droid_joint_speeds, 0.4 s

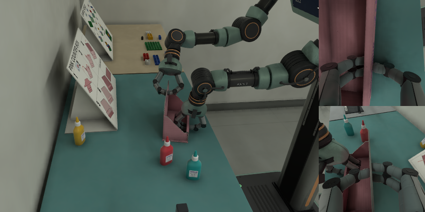R joints 32 -11 58 38 -71 14, 638 34 976, 26 73 -64, 95 -30 4, 0, tips 0 -10 129, 12 5 130, -12 5 130. L joints 25 -11 62 1 -82 -12, 560 94 853, 8 -20 -98, -96 26 -13, 4, tips 0 8 128, 12 -13 132, -12 -13 130. Torso joints 852. Base. Camera 841 962 1525, -16 -83 -53, -99 17 3

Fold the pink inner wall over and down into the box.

[0.00, 0.00, 0.01, 0.00, 0.00, 0.00, 1.00, 0.000, -0.039, 0.020, 0.000, 0.039, 0.023, 0.000, 0.041, 0.027, 0.01, -0.01, -0.01, -0.02, -0.01, 0.00, 1.00, 0.000, 0.000, 0.000, 0.000, 0.000, 0.000, 0.000, 0.000, 0.000, 0.000, 0.000, 0.000, 0.000]
